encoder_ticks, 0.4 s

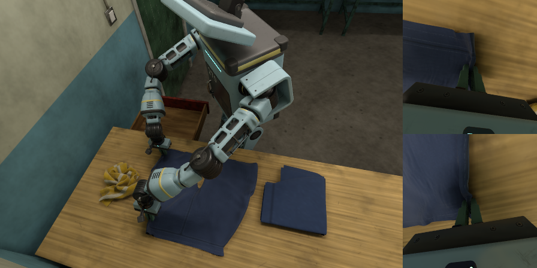R joints 82 0 -114 66 86 -63 18, 437 22 814, -1 0 -100, 79 -61 -1, 7. L joints 78 26 -102 44 76 -59 80, 597 345 816, 17 20 -97, 79 -61 1, 8. Torso joints 520. Base. Camera 397 770 1893, -15 -58 -80, -92 37 -10
2980,2048,753,2803,3022,1335,2256,7,2930,2340,885,2554,2909,1372,2962,8,520,0,0,2048

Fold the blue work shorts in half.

2996,2057,760,2833,3021,1324,2272,1,2942,2361,884,2594,2901,1359,2981,8,520,0,0,2048
